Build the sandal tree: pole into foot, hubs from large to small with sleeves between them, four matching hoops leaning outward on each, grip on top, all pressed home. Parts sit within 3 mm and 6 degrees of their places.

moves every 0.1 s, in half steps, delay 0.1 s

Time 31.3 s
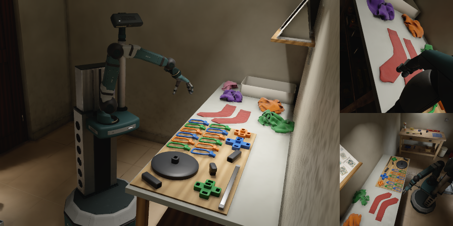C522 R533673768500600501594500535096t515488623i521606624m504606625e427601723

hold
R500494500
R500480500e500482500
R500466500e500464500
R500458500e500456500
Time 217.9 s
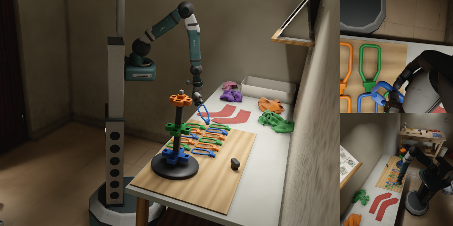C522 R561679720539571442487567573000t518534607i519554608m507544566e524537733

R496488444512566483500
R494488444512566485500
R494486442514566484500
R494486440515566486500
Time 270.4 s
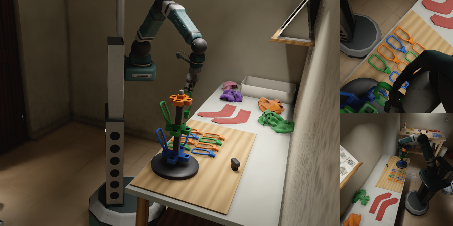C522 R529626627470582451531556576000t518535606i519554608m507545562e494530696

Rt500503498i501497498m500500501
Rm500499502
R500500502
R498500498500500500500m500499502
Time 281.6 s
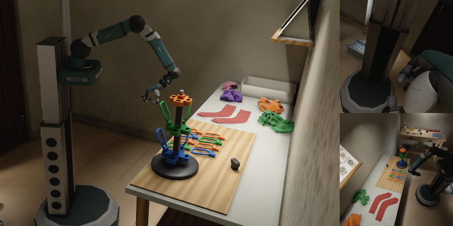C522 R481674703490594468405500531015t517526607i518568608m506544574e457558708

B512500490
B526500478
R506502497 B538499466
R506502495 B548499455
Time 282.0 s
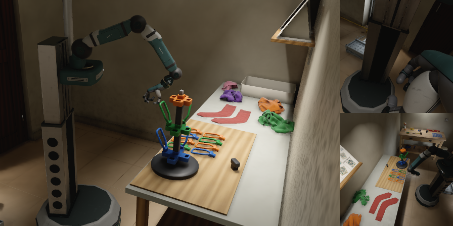C522 R489673699488594468407501535015t517526607i518568608m506544574e468558703

B555498449
B560497444
B562497442
R502502496 B561497445
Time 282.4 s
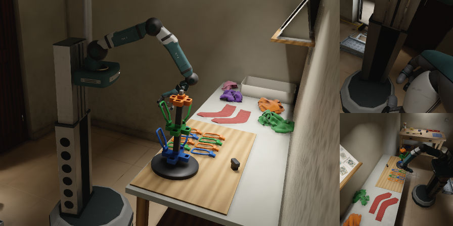C522 R512674678483594470414500550015t517526607i518568608m506544574e492558685

B557498448
B550498454
B540499462
B529499473
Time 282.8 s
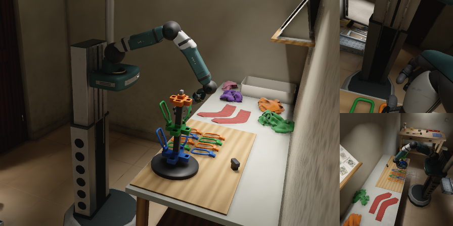C522 R531674655479594473422500563015t517526607i518568608m506544574e511559666

B516500485
R497498506
hold
R498498502
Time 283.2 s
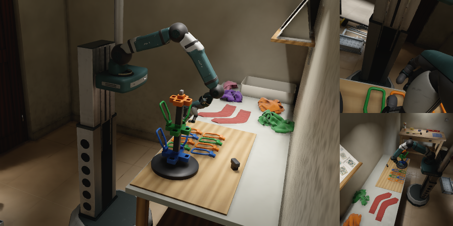C522 R535674649478594474425500566015t517526607i518568608m506544574e514559663

hold
hold
hold
hold
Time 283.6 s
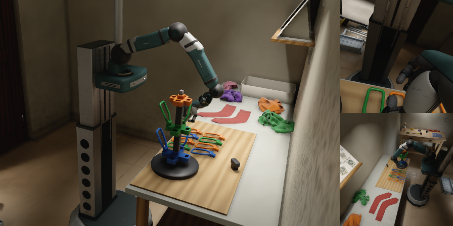C522 R535674649478594474424500566015t517526607i518568608m506544574e514559663

R498510514500496500500
R495524531500492500500
R489542551502484498500
R487556568502480498500
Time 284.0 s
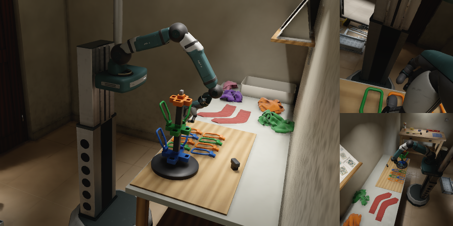C522 R534677654479594473422500562015t517526607i518568608m506544574e516560667

R486566576502476500500
R487570580502474500500
R485568582502474498500
R483564580500474498500
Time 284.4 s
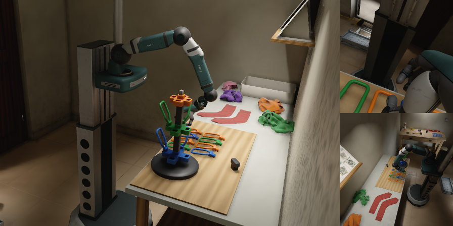C522 R531692671485594471411500546015t517526607i518568608m506544574e522568681

R482560574500476500500
R485556562502478500500
R490548541502484500500
R496538521502492500500
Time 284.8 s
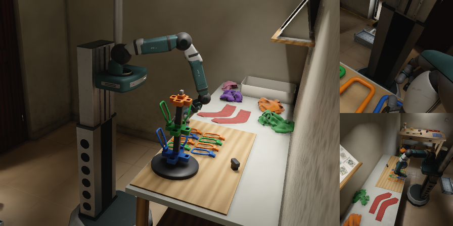C522 R528705687490594468405500530015t517526607i518568608m506544574e524578695

R499522506
hold
R500500498500500500500
hold
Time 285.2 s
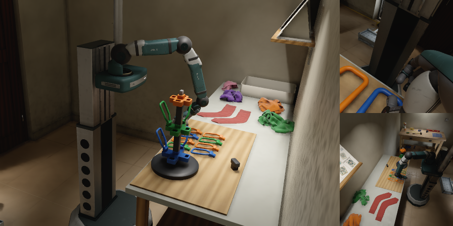C522 R528709689491594468404500528015t517526607i518568608m506544574e524580696

R500502498t500505500i500495500
R500512496
R500524496502500500500i500495500
R502524498t500502500i500495500
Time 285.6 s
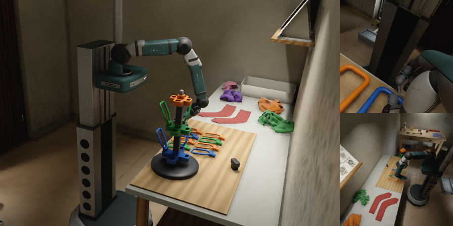C522 R528712688491595469404500528008t517530607i518563608m506544574e525583695

R502518500i501495500
R500514500t500502500i501495500
R500508500t500503500i501495500
R500504500t500504500i499500500
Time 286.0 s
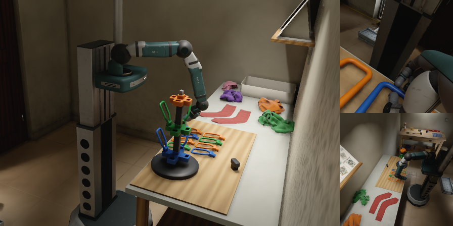C522 R528715688491595469404500527003t517533607i519558608m506544574e525586695

Ri499501500
Rt500503500
Rt500499499i500498499
Rt500499499i500497499m500500497
hold
Rt500501499m500500497
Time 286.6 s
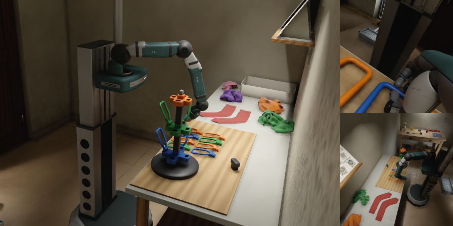C522 R528715688491595469404500527001t517534606i519556607m506544572e525586695

Ri500498500m500500497
Rm500500497
R500498500500500498500t500502500
R498484500499504488500i500498499
R496468500497506474500m500500499
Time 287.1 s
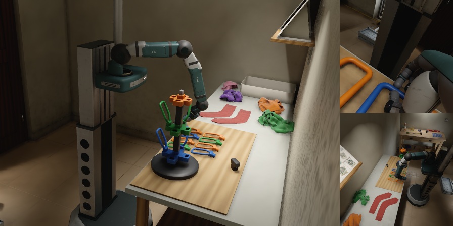C522 R528715688493595469404502528000t517535606i519556608m506544569e525583695

R498452498501506458500t500503499
R502442496506504445500
R511436493507504437500t501502499
R521436490507506431500
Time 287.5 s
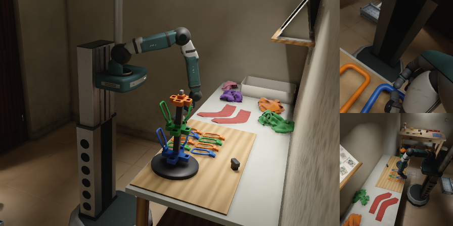C522 R529704688524592470412534532000t517535606i519556608m506544568e517559694

R531442485507510431500
R536448482507510437500
R538456484503508455500t500503498i500497499
R535468486501504476500t500504498m500500499
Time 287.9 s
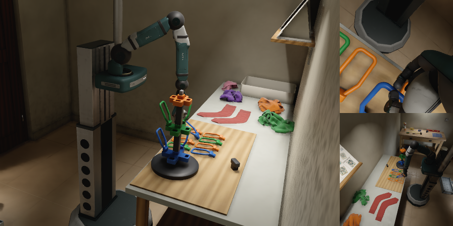C522 R538691685563572471439569540000t518535607i519556608m506544568e509545690

R521484492501502490500t500503498m500500498
Rt500502499i501498499m500500499
R500500500
Rm500500501
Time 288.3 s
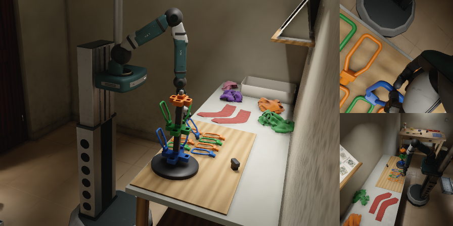C522 R542688683568568471445573541000t518535606i519555608m506544567e508544689

R500500500500502502500t500503499
R502500500501510508500i500497499
R502500500502518514500t500504498m500500499
R504500500500512518500i500497498
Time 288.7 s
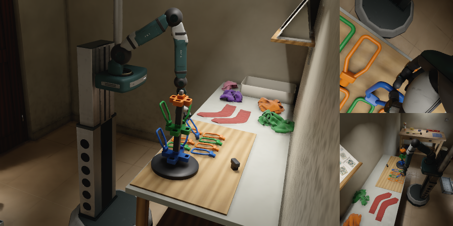C522 R541688683563571468444570545000t518535606i519555608m506544567e508544689

R504500500498502518500
R504500498498498518500m500500499
R502496498498498516500
R502482496499500510500
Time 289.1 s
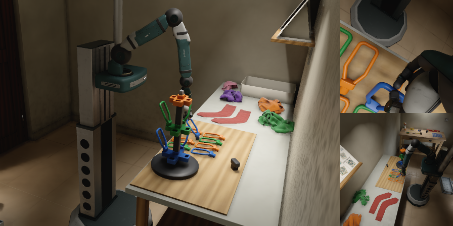C522 R542688683552578466436562546000t518535606i519556608m506544566e508544689

R505468491500508504500
R513464474500528500500
R523466455500550500500
R530472442500562500500
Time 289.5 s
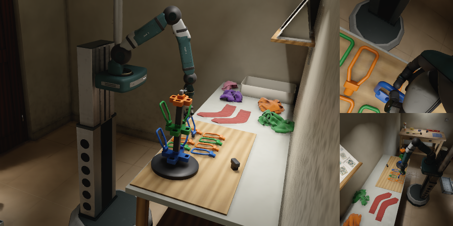C522 R543681679544580459442560554000t518535606i519555608m506544566e505540685

R531476434500568498500
R531478432500568498500
R531480430500570498500
R530482428500570498500
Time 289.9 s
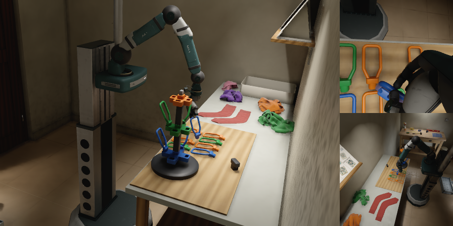C522 R549676664519580443476561576000t518535606i519556608m506544566e505541677

R528482429500568498500
R526482427500568500500
R526484423500570500500
R524484423500568500500
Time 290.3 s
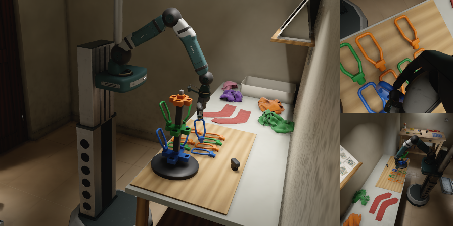C522 R554672648488580441518560578000t518535606i519556608m506544566e506544667

R522484421500568500500
R519484419500570500500t501503499
R517484420500570500500i501496498
R515486418500568502500
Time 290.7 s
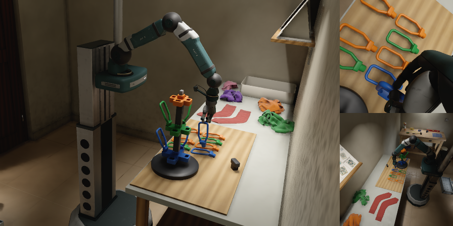C522 R558669631459580456555560558000t518535606i519555608m506544566e506549657

R513486418500568502500t500503499
R511486418500568502500i500497499
R507486417500568502500t500504498
R505488417500568504500i500497498
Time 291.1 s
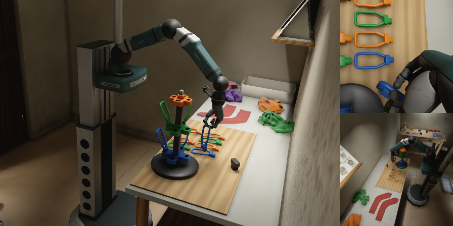C522 R560665614441579483576561524000t518535607i519555608m506544566e506557646

R503490417501568506500m500501499
R499494420501568506500
R496496424501566506500
R490500443501552506500
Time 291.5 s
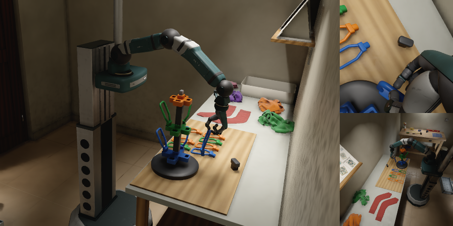C522 R560663597438576517575565484000t518535607i519555608m506545565e505568636

R486504463500536504500t500503499
R490504483500518502500
hold
R500500500500500500500m500499501
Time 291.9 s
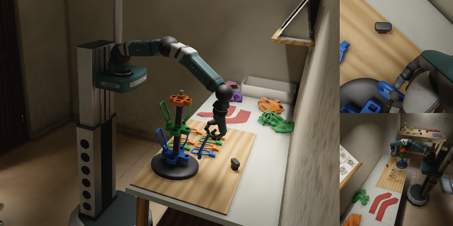C522 R558664590441575531567567468000t518535607i519555608m506545565e504572632

hold
hold
R496494502500500502500
R492488503502500504500
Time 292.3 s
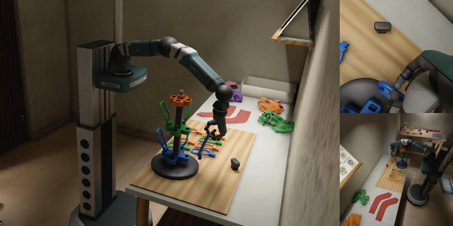C522 R557664591441574531567567468000t518535607i519555608m506544566e504571633

R486492503505502506500
R482498502505502508500
R476502505507502509500
R470504505509502511500
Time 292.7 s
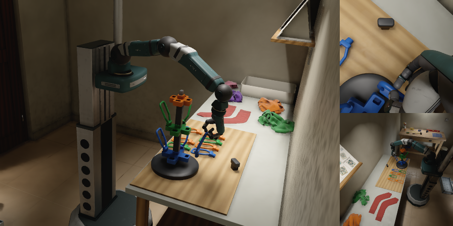C522 R553663591438570535563572470000t518535607i519555608m506544566e503572632

R469504507509502511500
R475504507509502509500
R483504506507502507500
R488504503505502506500
